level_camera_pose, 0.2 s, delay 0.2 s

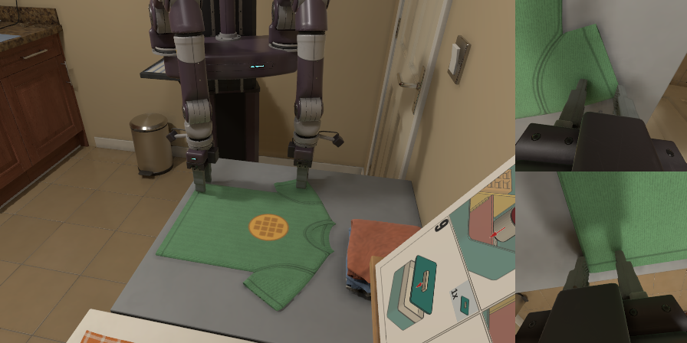R -151 602 876, 0 100 1, -21 1 -98, 40. L 134 604 897, 0 100 1, 22 -1 98, 40. Base. Camera 1424, 0 54 84, 100 -1 0
R462651469500600501479501402040 L533651474500600501522499598040 B500500500

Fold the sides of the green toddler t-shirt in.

R462652469500600500479500402040 L533652474500600501522499598040
